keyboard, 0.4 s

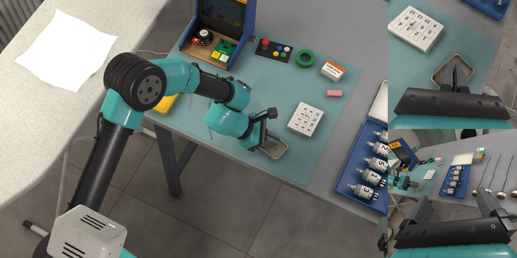R 432 1316 407, 10 34 93, 98 11 -15, 94. L 159 1501 736, 77 63 -9, -12 0 -99, 4. Camera 2350, -4 89 46, 100 5 0

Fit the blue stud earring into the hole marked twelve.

L> d1 r10 i1 e1 j1
